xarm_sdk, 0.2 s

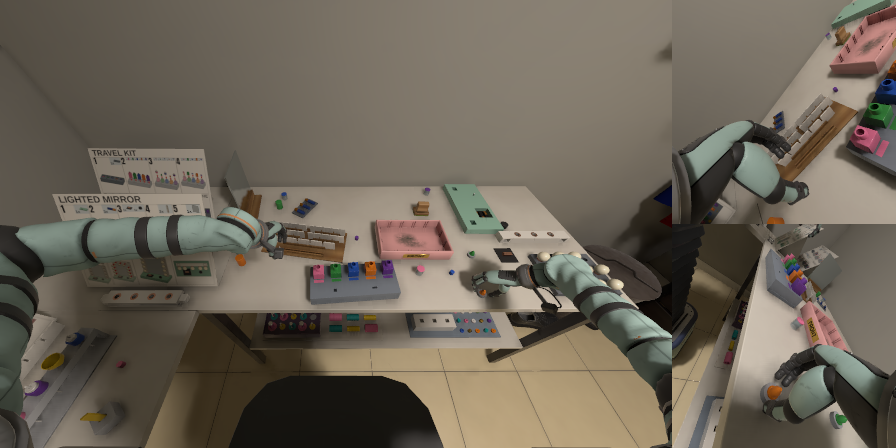R 412 -458 22, -1 0 -100, 53 85 0, 28, tips 13 19 105, 20 59 105, 6 59 105. L 460 157 182, 1 0 -100, -98 18 -1, 43, tips 13 -11 105, 20 -67 106, 6 -67 105. Base. Head 0 45. Camera 94 -1 672, 68 0 -74, 0 -100 0
right.set_servo_cartesian([411.6, -458.2, 22.4, 180.0, -0.4, 147.8])
right.set_gripper_position(296)
right.move_thumb(12.7, 18.7, 104.6)
right.move_index(20.2, 59.4, 105.4)
right.move_middle(5.7, 59.4, 104.9)
left.set_servo_cartesian([459.6, 156.9, 182.2, -179.7, 0.0, -100.6])
left.set_gripper_position(456)
left.move_thumb(12.8, -11.5, 104.6)
left.move_index(20.0, -67.4, 105.7)
left.move_middle(5.7, -67.2, 105.4)
base.move(0.0, 0.0, 0.0)
head.move(0.1, 45.0)

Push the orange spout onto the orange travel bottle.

right.set_servo_cartesian([411.8, -458.2, 22.5, 180.0, -0.4, 147.8])
right.set_gripper_position(226)
right.move_thumb(12.7, 23.7, 104.6)
right.move_index(20.2, 55.4, 105.4)
right.move_middle(5.7, 56.4, 104.9)
left.set_servo_cartesian([459.8, 156.9, 182.1, -179.7, 0.0, -100.6])
left.set_gripper_position(463)
left.move_thumb(13.0, -11.0, 104.6)
left.move_index(20.0, -68.0, 105.7)
left.move_middle(5.7, -67.3, 105.3)
